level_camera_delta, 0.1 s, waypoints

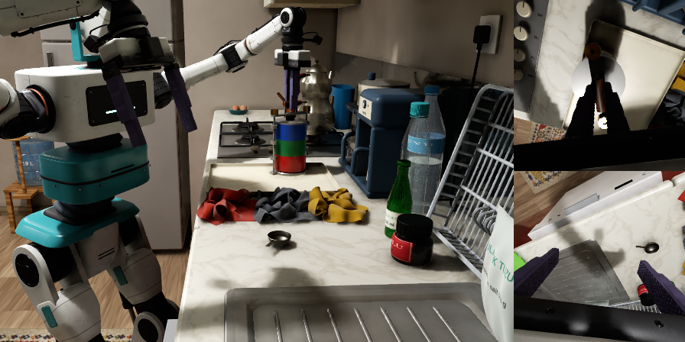R -162 176 820, 32 93 -19, 50 0 87, 128. L 108 225 1455, 0 100 0, 50 0 -86, 15. Base. Camera 446, 0 29 96, 100 0 0

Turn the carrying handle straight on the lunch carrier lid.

R500500500501500501500 L501495499500499500485 B499500500
